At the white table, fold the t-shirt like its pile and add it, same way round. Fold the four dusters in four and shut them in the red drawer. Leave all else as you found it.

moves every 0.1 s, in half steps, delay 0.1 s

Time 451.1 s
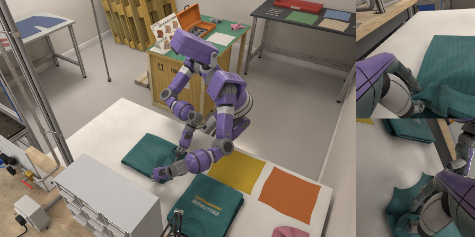C542 R500805520460591508480500402018t515530624i521563625m504563625r488563622e481767602 L471805475497591541600500507016t515469624i521437625m504437625r487437622e556772497

R503498499t500494500i500506500m500506500r500507500 Lt500507500i500494500m500493500r500493500
R503500499t500497500i500503500m500503500r500503500 L503500499t500501500i500498500m500498500r500498500
R503500499t501494500i500506500m500506500r500506500 Lt500506500i500493500m500493500r500493500
Rt501497500i500503500m500503500r500502500 L503498499t500502500i500498500m500498500r500498500
R503500499t500493500i500506500m500506500r500506500 Lt500507500i500493500m500493500r500493500
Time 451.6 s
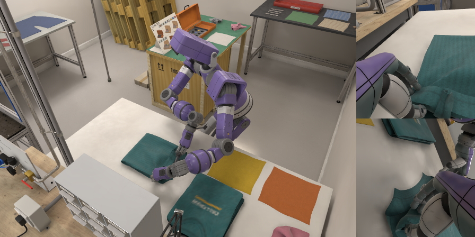C542 R501805520460591508480500402033t515523624i521571625m504571625r488571622e482767602 L472805475497591541600500507031t515476624i521430625m504430625r487430622e557772496

R503496497t500497500i500503500m500503500r500503500 L503496499t500503500i500498500m500498500r500498500
R506482496500502500500t500494500i500505500m500505500r500506500 L506484496t500507500i500494500m500494500r500494500
R509466495499504497500t500497500i500503500m500503500r500503500 L509466493497500501500t501502500i500498500m500498500r500498500
R509452493498508495500t500494500i500506500m500506500r500506500 L511452494494500500500t501507500i500493500m500493500r500493500
R507448494499512493500t500498500i500502500m500502500r500502500 L508448497492502499500t500502500i500498500m500498500r500498500
